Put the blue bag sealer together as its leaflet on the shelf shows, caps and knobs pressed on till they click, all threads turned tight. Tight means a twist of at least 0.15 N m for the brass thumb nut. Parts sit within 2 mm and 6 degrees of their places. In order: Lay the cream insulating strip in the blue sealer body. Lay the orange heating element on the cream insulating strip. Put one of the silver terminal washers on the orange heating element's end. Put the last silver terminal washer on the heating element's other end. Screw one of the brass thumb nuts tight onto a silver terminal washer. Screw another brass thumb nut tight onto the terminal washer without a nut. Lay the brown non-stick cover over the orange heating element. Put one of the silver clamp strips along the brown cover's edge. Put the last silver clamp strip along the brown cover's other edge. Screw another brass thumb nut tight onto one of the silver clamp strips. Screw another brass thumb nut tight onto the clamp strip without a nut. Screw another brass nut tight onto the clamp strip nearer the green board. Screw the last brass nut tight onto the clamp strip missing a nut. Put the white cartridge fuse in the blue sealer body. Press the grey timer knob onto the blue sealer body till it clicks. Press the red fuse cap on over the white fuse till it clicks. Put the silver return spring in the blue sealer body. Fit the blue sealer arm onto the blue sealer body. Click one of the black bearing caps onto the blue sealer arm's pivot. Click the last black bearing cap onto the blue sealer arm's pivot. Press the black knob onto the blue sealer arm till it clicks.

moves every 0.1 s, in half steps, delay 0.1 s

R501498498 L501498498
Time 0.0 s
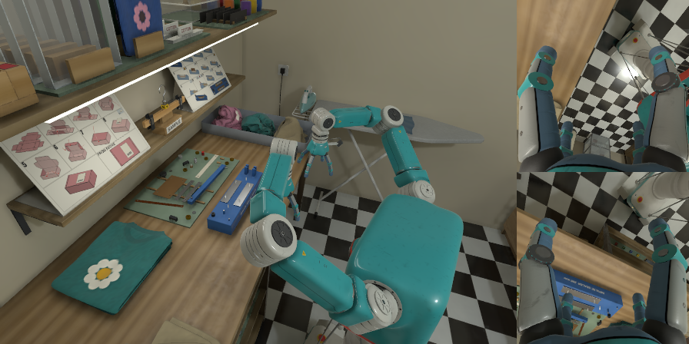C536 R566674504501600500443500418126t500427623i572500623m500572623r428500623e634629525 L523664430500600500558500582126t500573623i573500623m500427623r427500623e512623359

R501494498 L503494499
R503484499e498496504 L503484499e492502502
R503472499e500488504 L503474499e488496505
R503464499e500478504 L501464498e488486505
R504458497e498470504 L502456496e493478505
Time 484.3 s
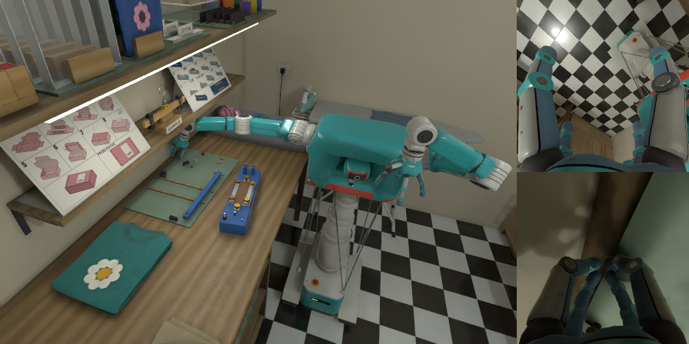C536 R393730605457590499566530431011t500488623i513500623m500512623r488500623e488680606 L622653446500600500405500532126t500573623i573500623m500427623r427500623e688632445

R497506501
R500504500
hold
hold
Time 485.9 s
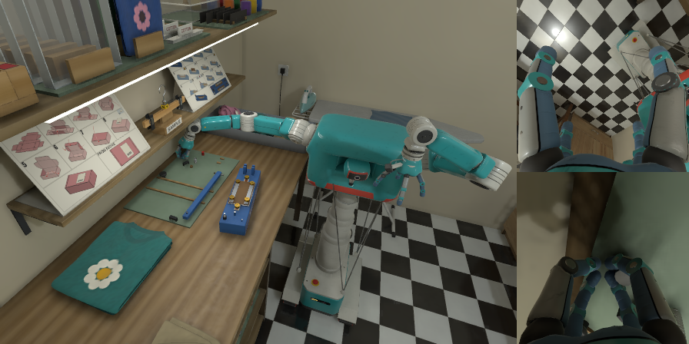C536 R401732605458591499566530431011t500488623i513500623m500512623r488500623e495680616 L622653446500600500405500532126t500573623i573500623m500427623r427500623e688632445

R517498502
R517498502
R518496501499500502500
R518498501
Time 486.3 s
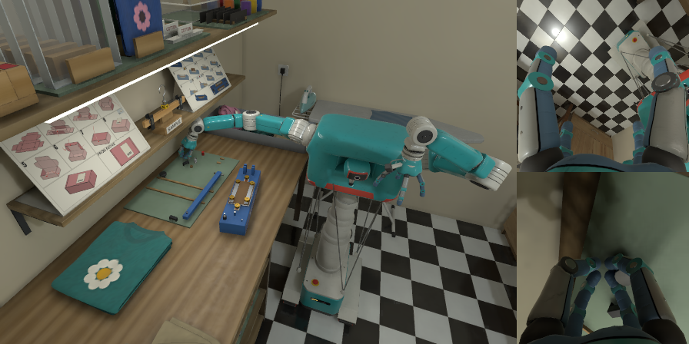C536 R404732605458591499566530431011t500488623i513500623m500512623r488500623e498680620 L622653446500600500405500532126t500573623i573500623m500427623r427500623e688632445

R517498502
R516498500
R516498500
hold
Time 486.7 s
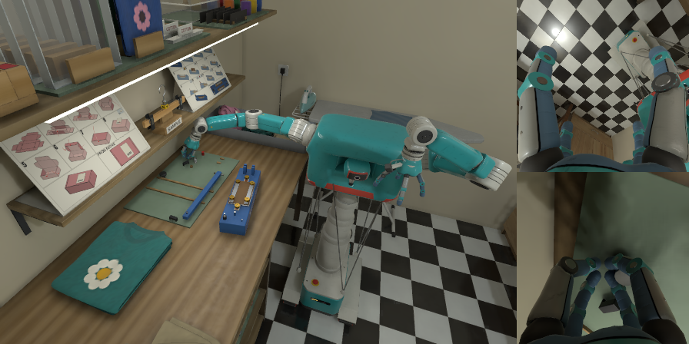C536 R408732605457590499566530431011t500488623i513500623m500512623r488500623e501680623 L622653446500600500405500532126t500573623i573500623m500427623r427500623e688632445

R504498502
hold
hold
R500490500t500495500i505500500m500505500r495500500
R500480500t500488500i512500500m500512500r488500500
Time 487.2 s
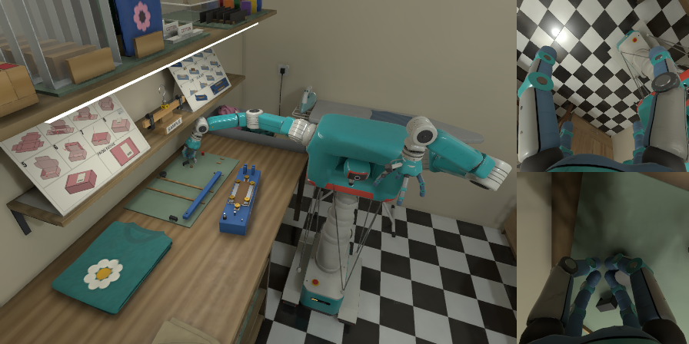C536 R409732605457590499566530431011t500488623i513500623m500512623r488500623e502680625 L622653446500600500405500532126t500573623i573500623m500427623r427500623e688632445

R500460500503500504500e504496505
R501444498504500509500e510508508
R502448496507502520500e523530513
R506460489510502528500e529532518
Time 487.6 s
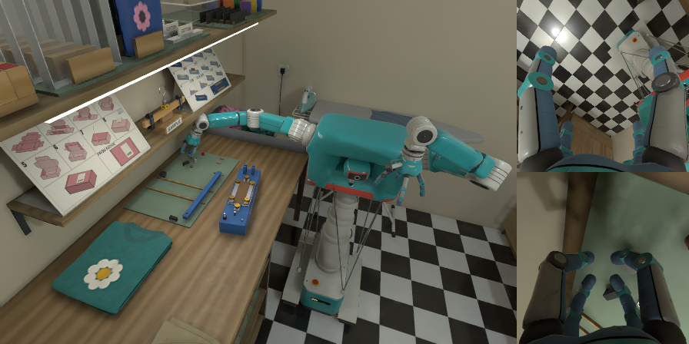C536 R409726605456590500565532431031t500477623i522500623m500522623r478500623e503680626 L622653446500600500405500532126t500573623i573500623m500427623r427500623e688632445

R514470458510498519500
R524478424508496502500
R525484404505494487500
R527490398504492477500
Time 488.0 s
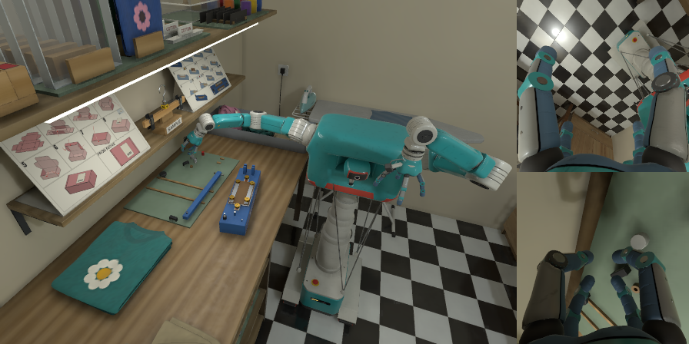C536 R412717596444583506560546434035t500476623i524500623m500524623r476500623e506682627 L622653446500600500405500532126t500573623i573500623m500427623r427500623e688632445

R528492399502490471500
R530492400500490468500
R528492399497490464500
R527492398497490464500
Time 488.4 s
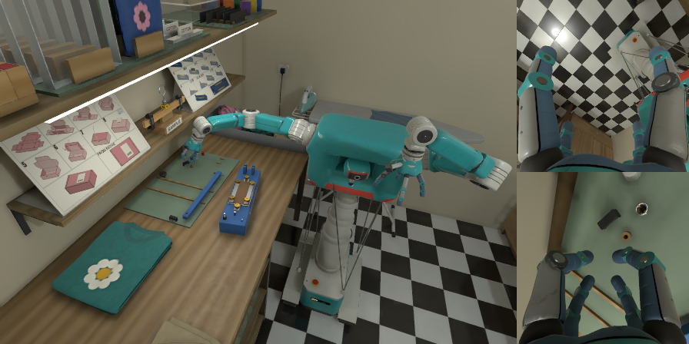C536 R419716574461592504573534440035t500476623i524500623m500524623r476500623e495677617 L622653446500600500405500532126t500573623i573500623m500427623r427500623e688632445

R528492399496490466500
R528492399497490469500
R529492397498490474500
R530492400499490481500
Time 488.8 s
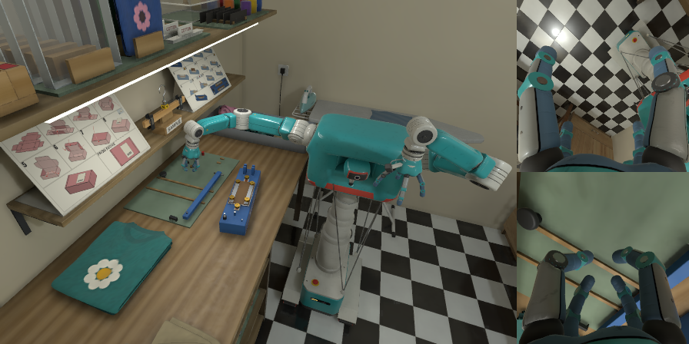C536 R426715551486599501583512446035t500476623i524500623m500524623r476500623e485670602 L622653446500600500405500532126t500573623i573500623m500427623r427500623e688632445

R528492413499490486500
R522492428501492487500
R516494447500494491500e488482455
R509496466498496495500e494492474
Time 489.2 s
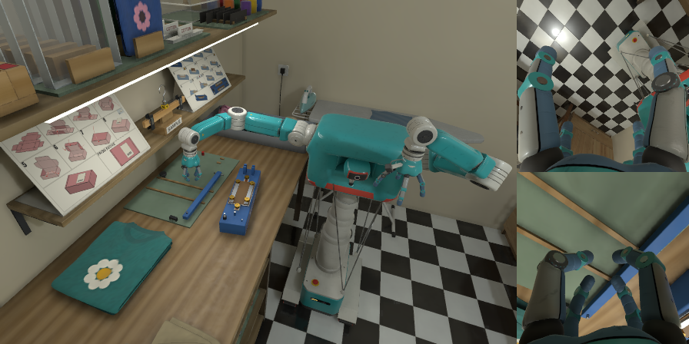C536 R432713532499600501587502451035t500476623i524500623m500524623r476500623e480663587 L622653446500600500405500532126t500573623i573500623m500427623r427500623e688632445

R506498485e494506485
Re499504497
R502500501500500500500
hold
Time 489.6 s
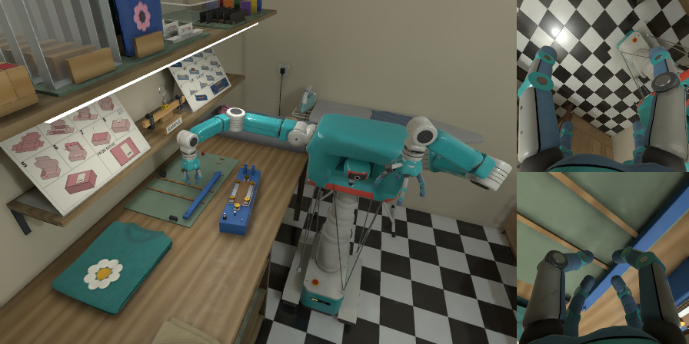C536 R433713527501600500588499453035t500476623i524500623m500524623r476500623e479662583 L622653446500600500405500532126t500573623i573500623m500427623r427500623e688632445

hold
Re496526498
Re495552497
Re498564495
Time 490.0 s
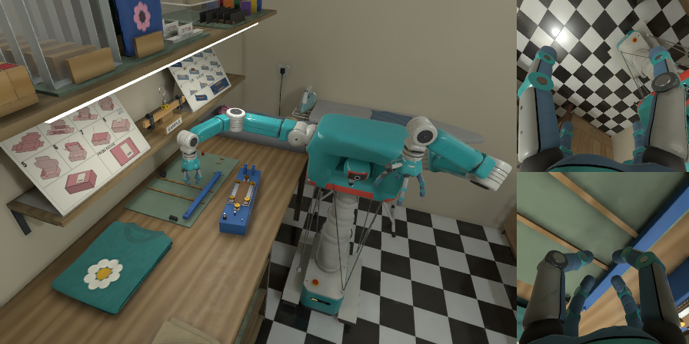C536 R433713527501600501588499453035t500476623i524500623m500524623r476500623e479664583 L622653446500600500405500532126t500573623i573500623m500427623r427500623e688632445

Re498560487
Re501562482
R501498503e501558478
Re501538482
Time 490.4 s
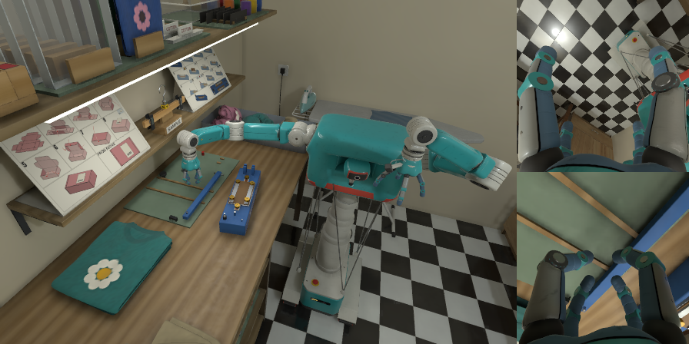C536 R433713527501600500588500453035t500476623i524500623m500524623r476500623e478678581 L622653446500600500405500532126t500573623i573500623m500427623r427500623e688632445

hold
hold
R502498501
hold
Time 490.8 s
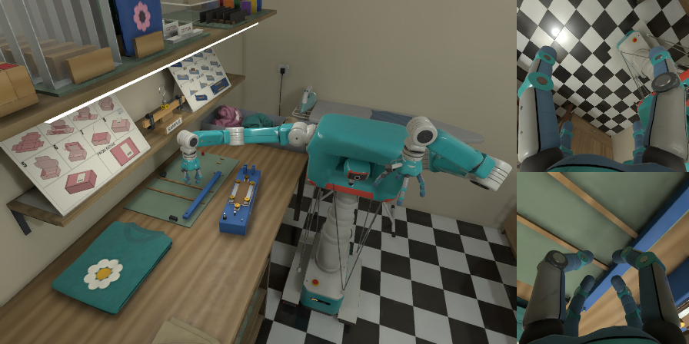C536 R433713527501600501588500453035t500476623i524500623m500524623r476500623e479683579 L622653446500600500405500532126t500573623i573500623m500427623r427500623e688632445

R501500503
R496504520e501496514
R491512541500502500500e505484537
R486516567e509470558
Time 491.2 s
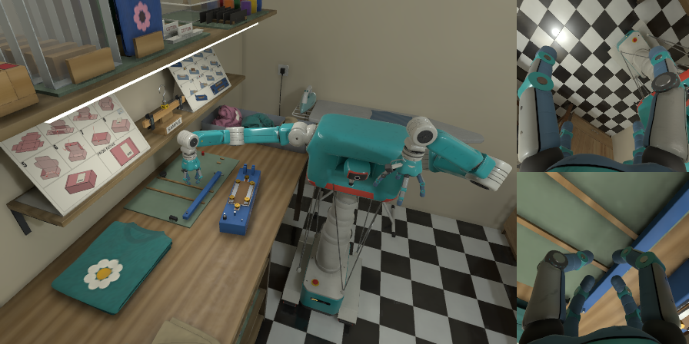C536 R433714529501600501588500453035t500476623i524500623m500524623r476500623e479682580 L622653446500600500405500532126t500573623i573500623m500427623r427500623e688632445

R481514588501500503500e514460570
R481506597503500511500
R482500595507500520500
R483498598509500525500
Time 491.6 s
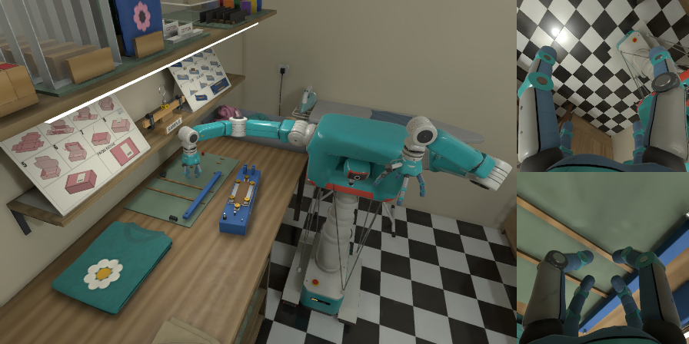C536 R429717546497600502588503452035t500476623i524500623m500524623r476500623e482676595 L622653446500600500405500532126t500573623i573500623m500427623r427500623e688632445

R483498598511500526500
R483498598511500526500
R482498595511500526500
R482498595509500525500
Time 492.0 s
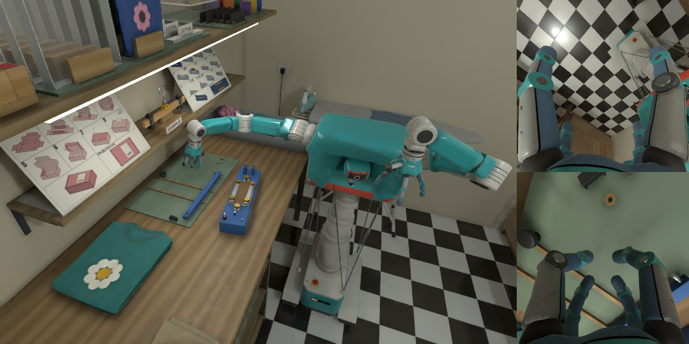C536 R424717567478597508585523453035t500476623i524500623m500524623r476500623e490678610 L622653446500600500405500532126t500573623i573500623m500427623r427500623e688632445

R482498595509500525500e545528550
R482498595509500525500e546528546
R482498595508500523500e547518544
R485498585507500520500e540512536
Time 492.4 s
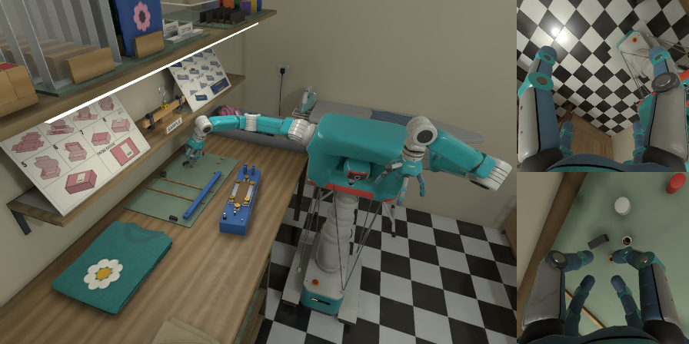C536 R420717588459590514579542455035t500476623i524500623m500524623r476500623e500683621 L622653446500600500405500532126t500573623i573500623m500427623r427500623e688632445

R487498573506500517500
R491500554505500512500
R494498536503500506500
R498498517503500504500
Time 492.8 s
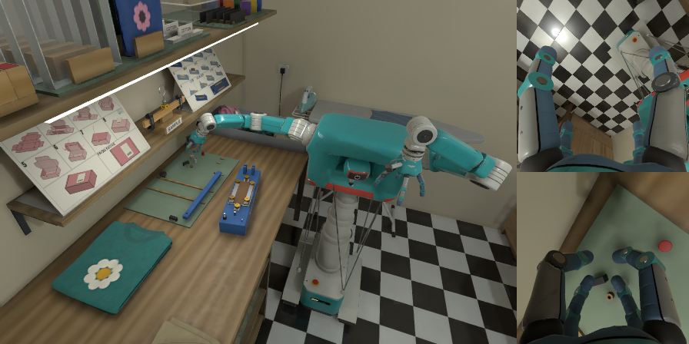C536 R416717604448584518573554457035t500476623i524500623m500524623r476500623e507685628 L622653446500600500405500532126t500573623i573500623m500427623r427500623e688632445

hold
hold
hold
hold
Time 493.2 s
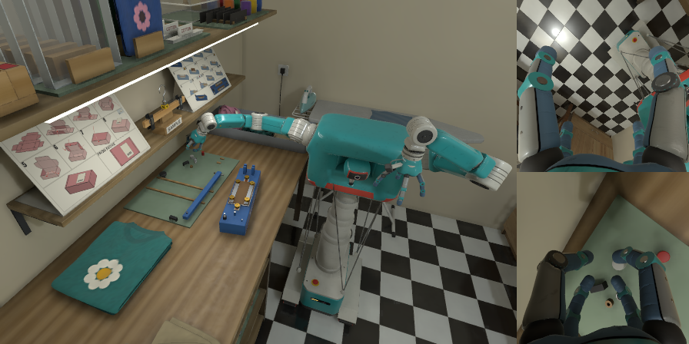C536 R416717606447583518572555458035t500476623i524500623m500524623r476500623e508685628 L622653446500600500405500532126t500573623i573500623m500427623r427500623e688632445

R500500500
R500504500498500499500
R500510500497500496500
R500512500497500494500
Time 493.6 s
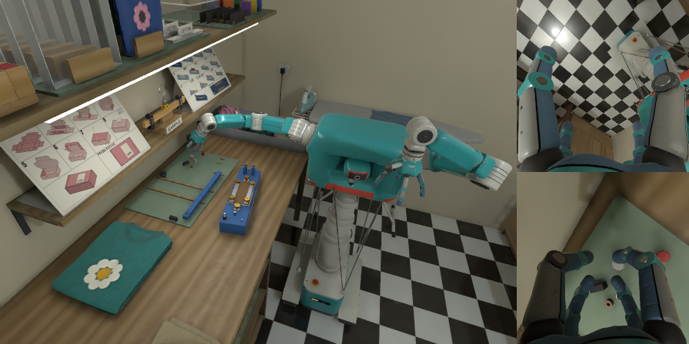C536 R416718606447583518572555458035t500476623i524500623m500524623r476500623e508685628 L622653446500600500405500532126t500573623i573500623m500427623r427500623e688632445

R501512498498500492500
R500514500498500492500
R498522499495500481500
R498530499490502469500
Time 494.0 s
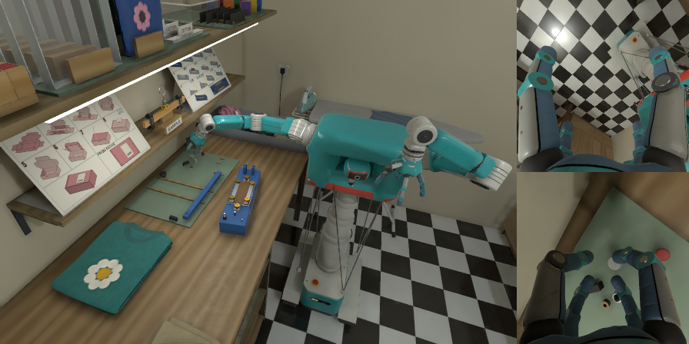C536 R416721605452586516575550457035t500476623i524500623m500524623r476500623e507686627 L622653446500600500405500532126t500573623i573500623m500427623r427500623e688632445

R497530501486502463500
R497524501486500463500
R499516502489500466500
R499510502490500469500
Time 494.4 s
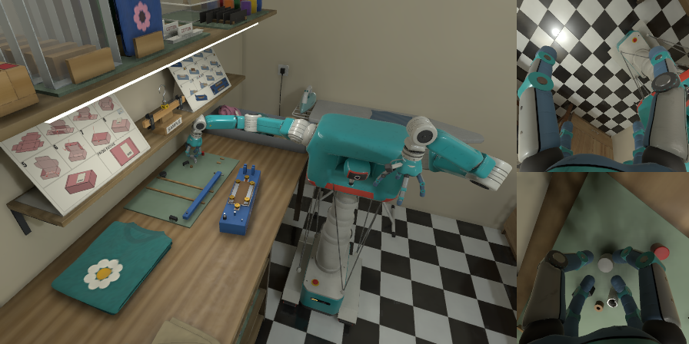C536 R416728605476597508585525453035t500476623i524500623m500524623r476500623e499684620 L622653446500600500405500532126t500573623i573500623m500427623r427500623e688632445

R499506502490500472500
R500504500492500477500
R500506500495500484500
R499508502498500492500
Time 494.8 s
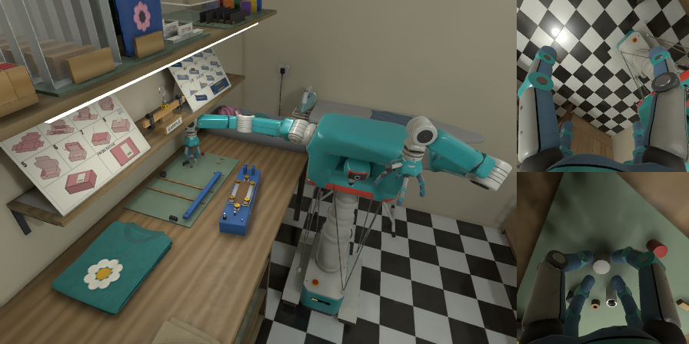C536 R416730605497600501588503452035t500476623i524500623m500524623r476500623e490680609 L622653446500600500405500532126t500573623i573500623m500427623r427500623e688632445

R499504502499500497500
hold
R502498501
hold
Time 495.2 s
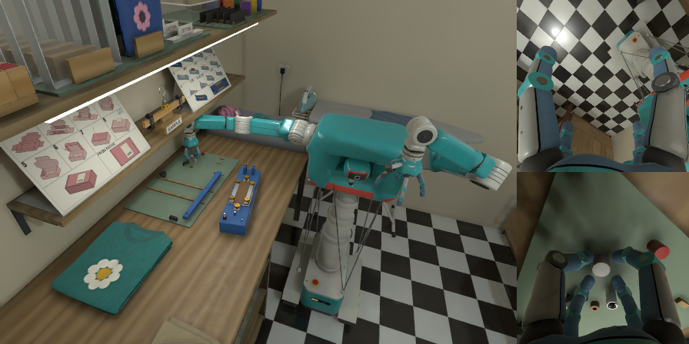C536 R416731605501600500588499452035t500476623i524500623m500524623r476500623e488680606 L622653446500600500405500532126t500573623i573500623m500427623r427500623e688632445

hold
R496500503
R496504503501500498500t500504500i496500500m500496500r504500500
Ri495500500r505500500
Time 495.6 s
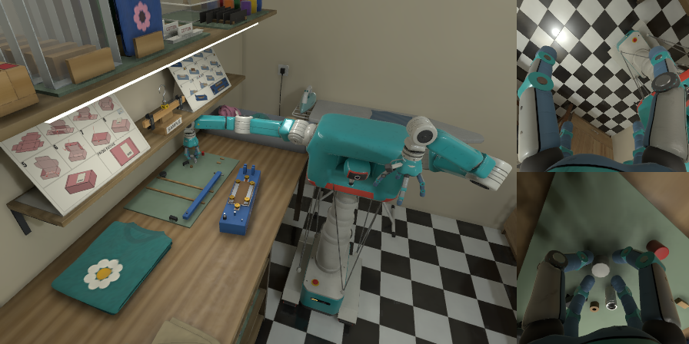C536 R416732605501600500588499452035t500476623i524500623m500524623r476500623e488680606 L622653446500600500405500532126t500573623i573500623m500427623r427500623e688632445

R499498502t500504500i495500500m500496500r505500500
Rt500504500i495500500m500495500r505500500
Rt500504500i495500500r505500500
Rt500504500i495500500m500495500r505500500
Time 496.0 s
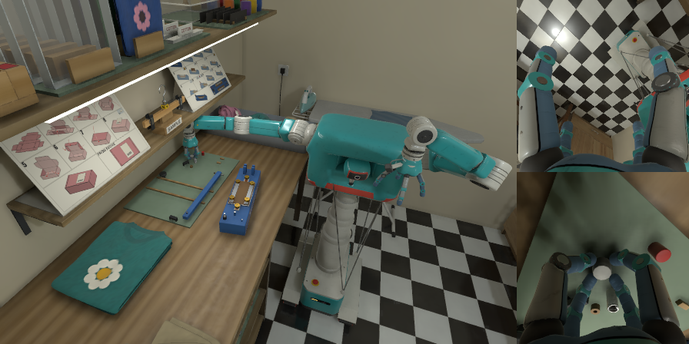C536 R415732606502600501588499452026t500480623i519500623m500520623r481500623e487679604 L622653446500600500405500532126t500573623i573500623m500427623r427500623e688632445

Rt500504500i494500500m500495500r506500500
Rt500501500i497500499m500499500r503500499
Rt500510495i483500491m500485492r517500491
Rt500520487i470500479m500472480r530500479
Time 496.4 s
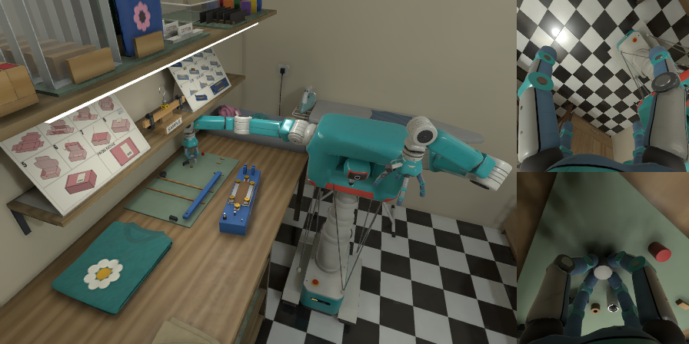C536 R415732606501600501588499452021t500483624i517500624m500518624r483500624e487679604 L622653446500600500405500532126t500573623i573500623m500427623r427500623e688632445

Rt500526482i464500470m500465472r536500470
Rt500524483i465500472m500467474
Ri466500473m500468475r534500473
Rt500523484
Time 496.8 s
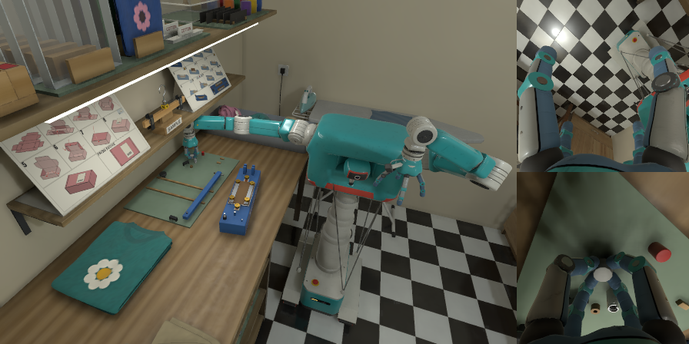C536 R415732606502600501588499452016t500485622i515500622m500515621r485500622e487679604 L622653446500600500405500532126t500573623i573500623m500427623r427500623e688632445

hold
hold
R500490500
R500484500499500502500
R502486501503500511500
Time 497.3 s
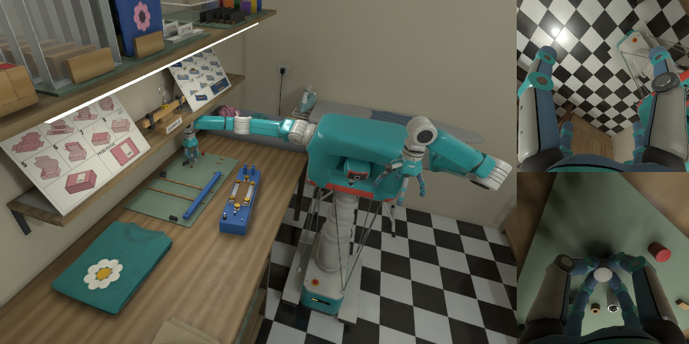C536 R415732606502600501588499452016t500485622i515500622m500515621r485500622e487679604 L622653446500600500405500532126t500573623i573500623m500427623r427500623e688632445

R504492502508500523500
R506490501510500531500e546522566
R507486499509500533500e549524559
R505480498510500535500
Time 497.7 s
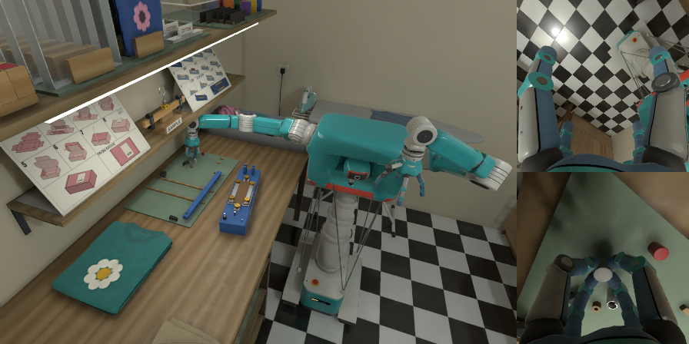C536 R416730606487599506587514453016t500485622i515500622m500515621r485500622e494681615 L622653446500600500405500532126t500573623i573500623m500427623r427500623e688632445

R505476498512500536500
R506472497512500536500
R509466491509498533500
R524464470
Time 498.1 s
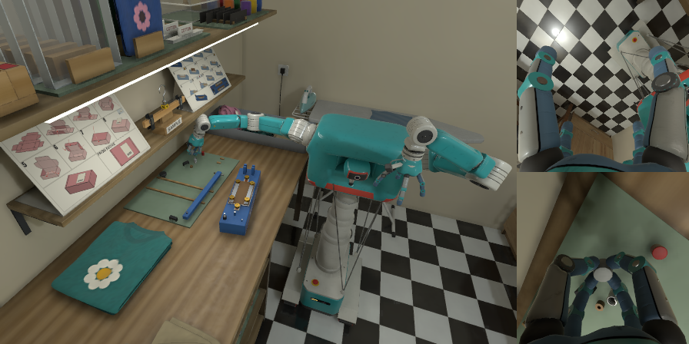C536 R416725605461591514579541455016t500485622i515500622m500515621r485500622e504684625 L622653446500600500405500532126t500573623i573500623m500427623r427500623e688632445

R538466448499500497500
R546476438495500481500
R545486436490500472500
R545490436487500465500
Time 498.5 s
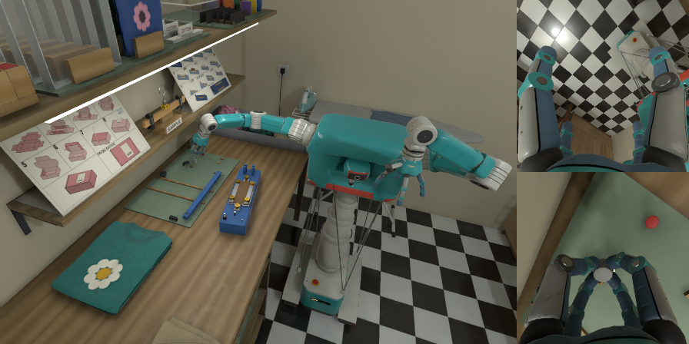C536 R423719597457589515578545456016t500485622i515500622m500515621r485500622e506683627 L622653446500600500405500532126t500573623i573500623m500427623r427500623e688632445

R544490437487500465500
R541490438487500465500
R539490442487500465500
R535490449490500472500e475486475
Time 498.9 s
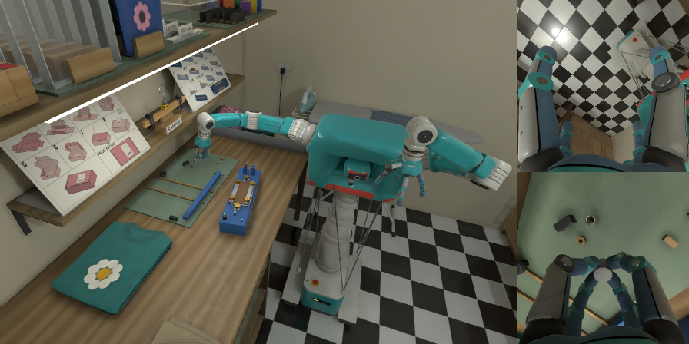C536 R434717581484598506587517453016t500485622i515500622m500515621r485500622e499681621 L622653446500600500405500532126t500573623i573500623m500427623r427500623e688632445

R531490456494500478500e482478483
R526492466495500488500e490482492
R519496478
R510498490498500499500
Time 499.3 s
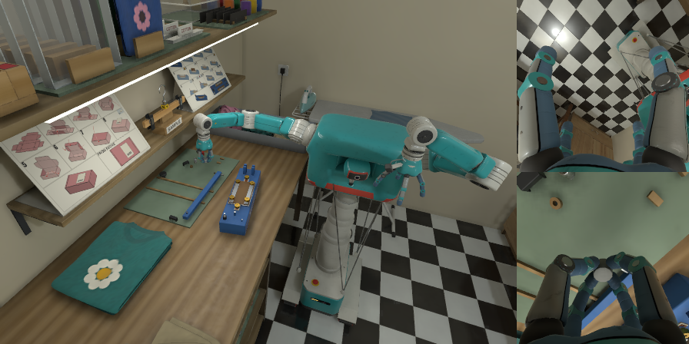C536 R442715571500600501588500452016t500485622i515500622m500515621r485500622e496677618 L622653446500600500405500532126t500573623i573500623m500427623r427500623e688632445

R504498497
hold
hold
R512494482
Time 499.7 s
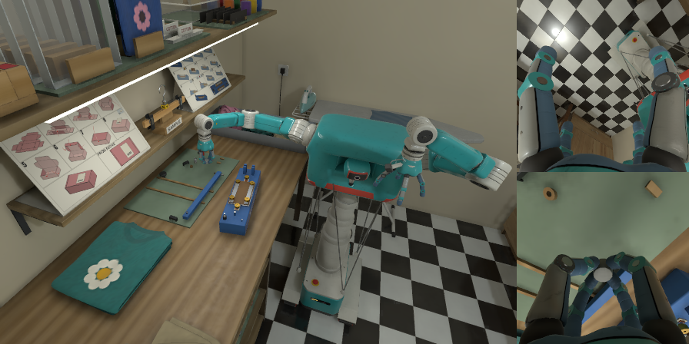C536 R443715570501600500588500452016t500485622i515500622m500515621r485500622e496677618 L622653446500600500405500532126t500573623i573500623m500427623r427500623e688632445

R528492463
R544490442e492478493
R557488426e488470489
R562488420e482476479
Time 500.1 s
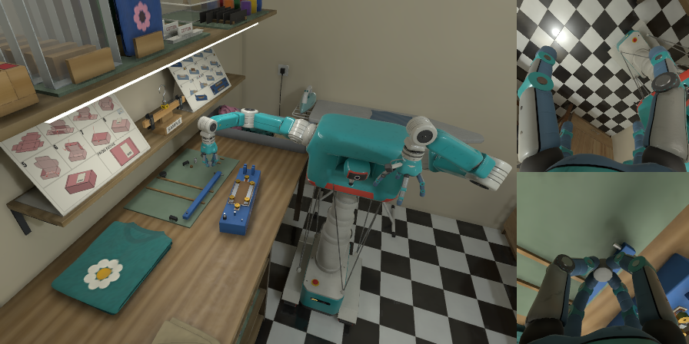C536 R450714560500600500588500452016t500485622i515500622m500515621r485500622e495675617 L622653446500600500405500532126t500573623i573500623m500427623r427500623e688632445

R562488418e479482472
R562488418498500499500
R563486418
R563486418
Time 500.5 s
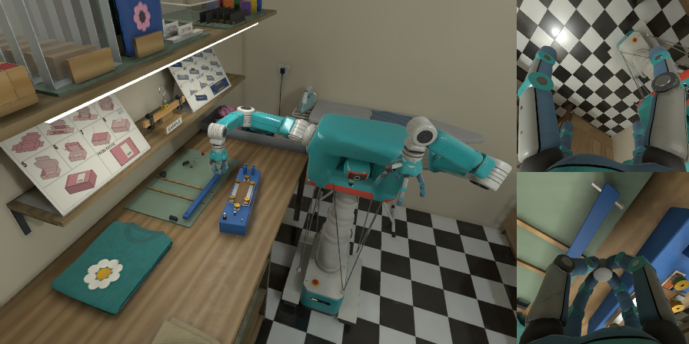C536 R464712542500600500588500452016t500485622i515500622m500515621r485500622e490670611 L622653446500600500405500532126t500573623i573500623m500427623r427500623e688632445

R562488420
R562490418498498499500
R562492418498496499500
R563494418498496499500
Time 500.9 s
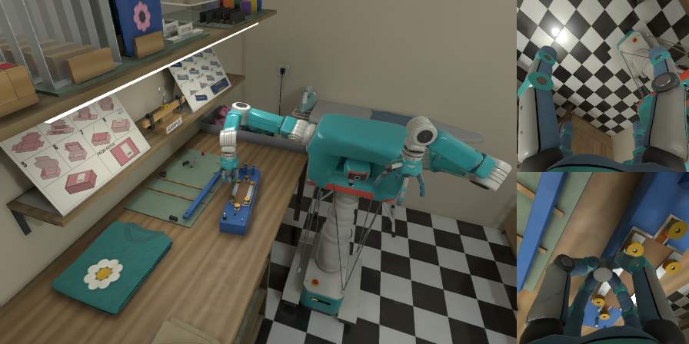C536 R476710526500600501588500453016t500485622i515500622m500515621r485500622e484661598 L622653446500600500405500532126t500573623i573500623m500427623r427500623e688632445

R563496418498496499500
R563496418498494499500
R561496419498494499500e527398394
R556496428498494499500e528428404
